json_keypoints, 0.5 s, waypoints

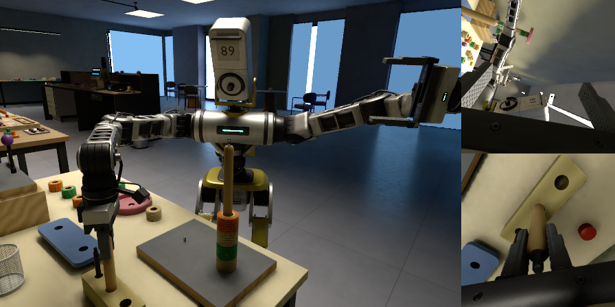R 601 -225 153, 0 0 -100, 96 29 0, 22. L 480 343 499, -1 -100 2, 14 2 99, 110. Base. Camera 1105 89 533, -96 -9 -28, -10 99 2
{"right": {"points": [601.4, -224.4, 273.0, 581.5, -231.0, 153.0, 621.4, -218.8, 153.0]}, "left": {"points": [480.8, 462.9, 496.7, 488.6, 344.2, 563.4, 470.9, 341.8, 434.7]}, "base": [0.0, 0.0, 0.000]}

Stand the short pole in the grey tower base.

{"right": {"points": [584.0, -213.4, 331.0, 574.7, -217.3, 211.0, 593.4, -210.3, 211.0]}, "left": {"points": [480.7, 463.0, 496.7, 488.5, 344.2, 563.5, 470.8, 341.8, 434.7]}}
